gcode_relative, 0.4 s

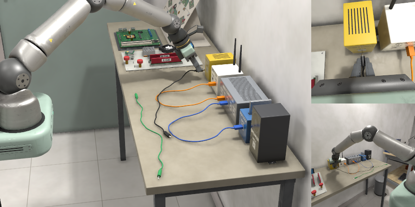R 722 329 53, 50 0 -87, 0 -100 0, 11. Base. Camera 270 -1555 893, 13 88 -46, 99 -15 -2

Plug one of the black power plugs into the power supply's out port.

G91 G1 X13.1 Y-0.2 Z-0.1 A0.0 B0.0 C0.0 S0.0
